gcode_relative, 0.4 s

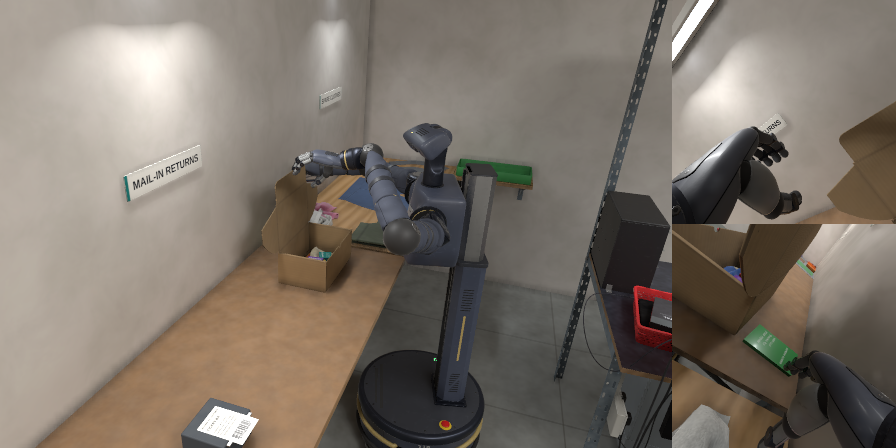R 604 -313 876, 0 2 -100, 31 95 2, 96, tips 15 -11 123, 21 103 125, 4 104 125, -13 105 122, -28 102 104. L 467 205 1252, 60 -8 -79, -79 11 -61, 50, tips 15 -14 125, 21 -79 126, 4 -80 125, -12 -80 122, -27 -82 109. Base. Camera 262 1638 1742, 7 -91 -41, -100 -9 3

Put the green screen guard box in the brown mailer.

T1 G91 G1 X4.4 Y13.3 Z-4.8 A-0.2 B-0.2 C-0.4 S96.0
T2 G91 G1 X0.0 Y0.0 Z0.0 A0.0 B0.0 C0.0 S49.7
